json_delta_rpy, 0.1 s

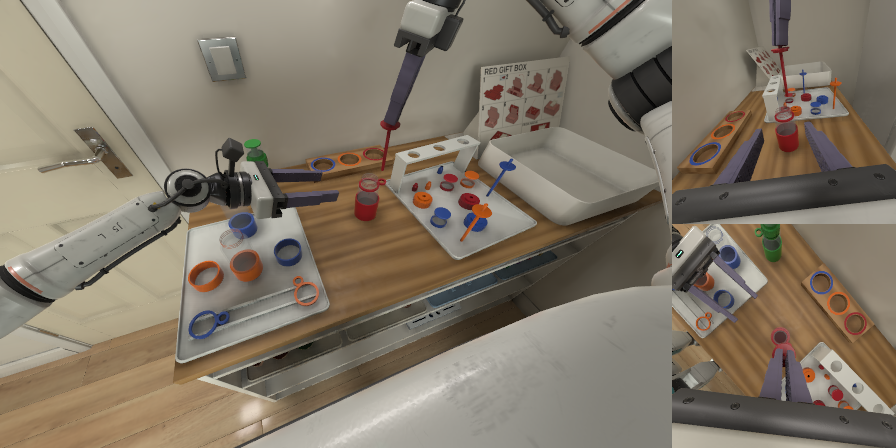R 536 -292 1148, 14 12 -98, 65 -76 0, 7. L 530 -139 1017, 14 -94 -31, -99 -14 0, 70. Base. Head -20 49. Camera 144 -26 1341, 62 -23 -75, -34 -94 0

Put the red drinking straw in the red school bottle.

{"right": {"position": {"x": 2.3, "y": 5.3, "z": -6.4}, "grip": 0.03}}
